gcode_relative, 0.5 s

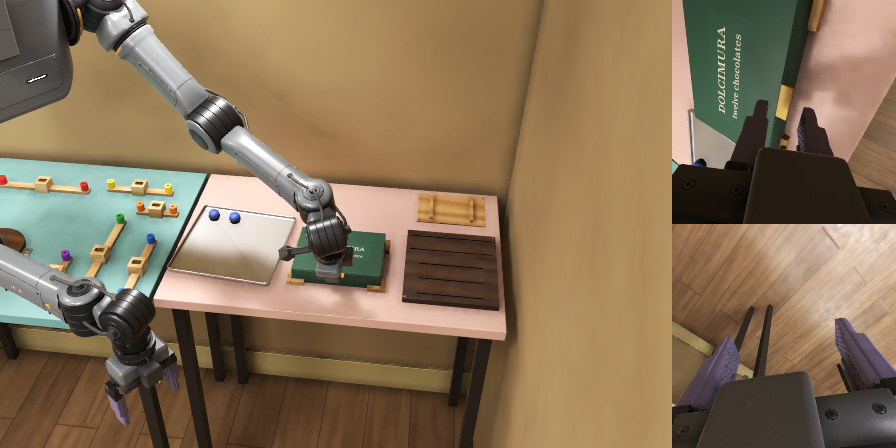R 575 -96 81, 0 0 -100, 0 -100 0, 94. L 567 388 70, -30 41 -86, 51 -69 -50, 31. Base. Camera 1387 -464 1131, -54 57 -62, 72 69 0

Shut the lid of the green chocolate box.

T2 G91 G1 X17.1 Y-22.5 Z52.7 A0.0 B0.0 C0.0 S60.2
